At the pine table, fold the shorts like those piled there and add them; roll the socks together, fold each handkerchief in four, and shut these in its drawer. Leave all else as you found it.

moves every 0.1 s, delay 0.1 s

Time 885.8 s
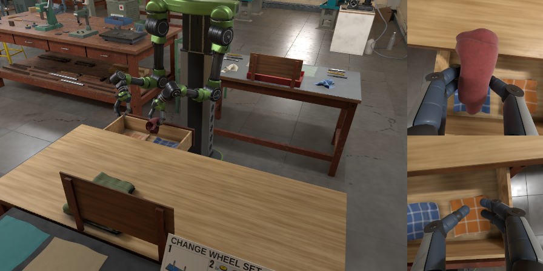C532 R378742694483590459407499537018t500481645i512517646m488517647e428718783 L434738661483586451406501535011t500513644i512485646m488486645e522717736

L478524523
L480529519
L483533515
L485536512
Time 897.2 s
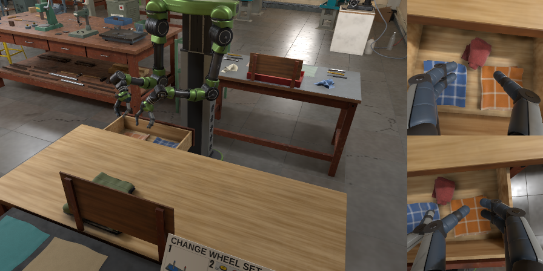C532 R378742694483590459407499537018t500481645i512517646m488517647e428718782 L413753681482584450407501536064t500542646i512462647m488460647e518717737

L493514497t500495500i500505500m500505500
L494514497t500495500i500505500m500505500
L494514497499501501500t500495500i500505500m500505500
L493514496t500495500i500505500m500505500
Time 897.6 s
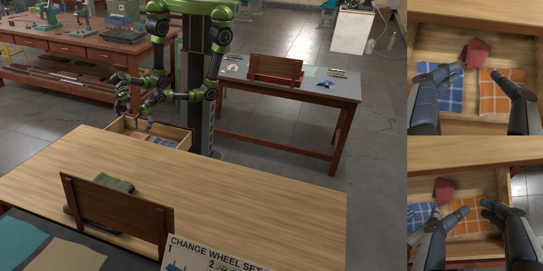C532 R378742694483590459407499537018t500481645i512517646m488517647e428718782 L411758680481584448407501536053t500536646i512467647m488465647e517717737

L493513495498500501500t500494500i500505500m500506500
L493512494498500501500t500494500i500505500m500506500
L493513494498500501500t500494500i500505500m500506500
L493513494t500494500i500505500m500506500
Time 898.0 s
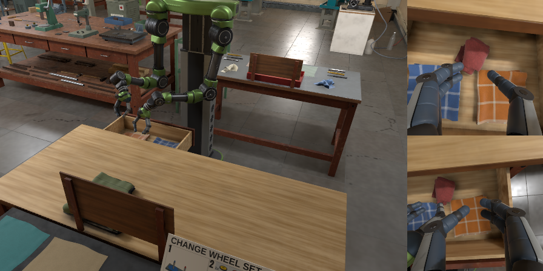C532 R378742694483590459407499537018t500481645i512517646m488517647e428718782 L408763678480582447407501536040t500529646i512473647m488471647e514716736

L492512493499500501500t500494500i500505500m500506500
L492511492t500494500i500505500m500506500
L492510492t500494500i500505500m500506500
L492509491t500494500i500505500m500506500
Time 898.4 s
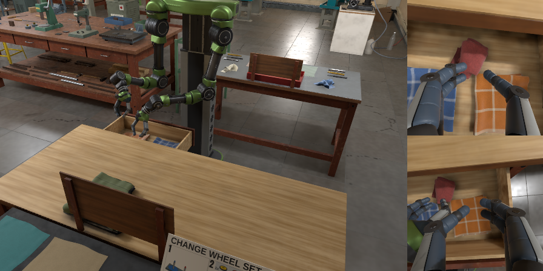C532 R378742694483590459407499537018t500481645i512517646m488517647e428718782 L405767675480582446407501536027t500522646i512478647m488478647e511715734

L491508490t500494500i500505500m500506500
L492507489t500494500i500505500m500506500
L492507489t500494500i500505500m500506500
L492507489t500495500i500505500m500506500
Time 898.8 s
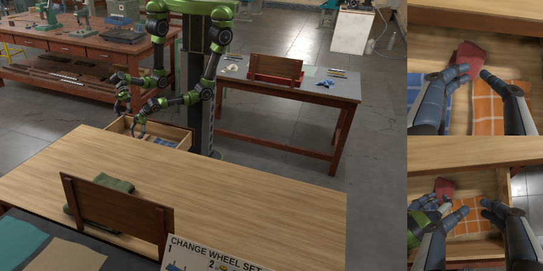C532 R378742694483590459407499537018t500481645i512517646m488517647e428718782 L401770671480582446407501536013t500515646i512484647m488485647e506714731

L492508489i500505500
L492508489t500497499i500502499m500503499
L493510490t500499500i500503500
L494510491
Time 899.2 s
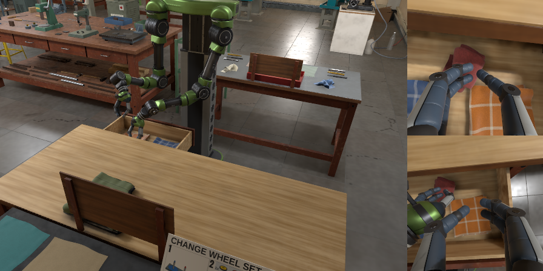C532 R378742694483590459407499537018t500481645i512517646m488517647e428718782 L398774667480582446407500536004t500511646i512489646m488490647e502712729

L497512493
L498512494
L499512496
L499510497
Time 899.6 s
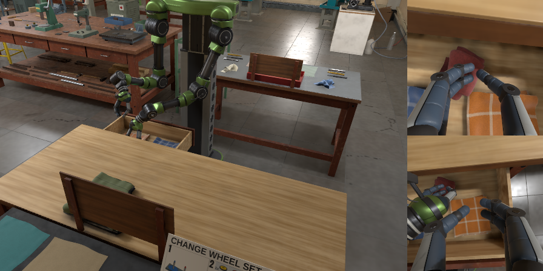C532 R378742694483590459407499537018t500481645i512517646m488517647e428718783 L397778665480582446407501536003t500511646i512490647m488491646e499711726

L500508498
L501507499
L501506499
L500504500
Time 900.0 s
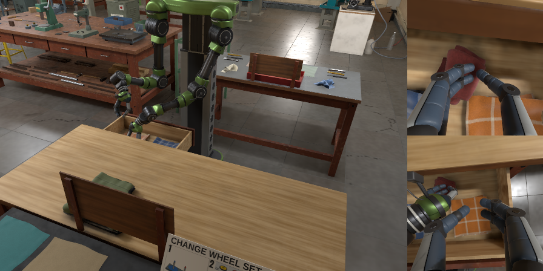C532 R378742694483590459407499537018t500481645i512517646m488517647e428718783 L396781664480582446407501536003t500511646i512490647m488491646e497710726

L500502500
hold
hold
hold
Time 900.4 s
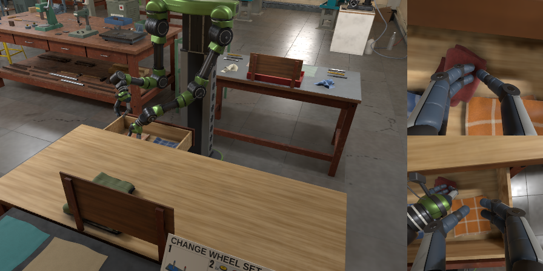C532 R378742694483590459407499537018t500481645i512517646m488517647e428718783 L396782664479582446407500536003t500511646i512490647m488491646e497710725

hold
L504499500
L506500499
L509500498
L510500497
L511500497
